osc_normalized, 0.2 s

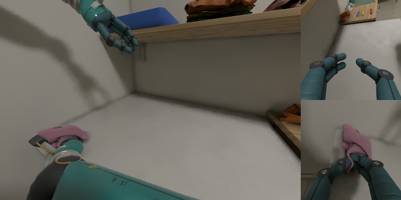R 283 399 789, 30 85 -44, 91 -13 38, 0, tips 0 -8 147, 12 6 147, -12 6 148. L 487 256 1100, 36 -64 -67, -92 -15 -36, 22, tips 0 20 146, 12 -19 146, -12 -19 147. Base. Head 26 24. Camera 191 40 1074, 82 40 -41, 43 -90 0

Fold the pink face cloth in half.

[0.030, -0.058, 0.039, -0.009, 0.045, 0.011, 0.99, 0.000, 0.000, 0.000, 0.000, 0.000, 0.000, 0.000, 0.000, 0.000, 0.000, 0.000, 0.000, 0.000, 0.000, 0.000, 0.65, 0.000, 0.000, 0.000, 0.000, 0.000, 0.000, 0.000, 0.000, 0.000, 0.000, 0.000, 0.000, 0.000, 0.000]
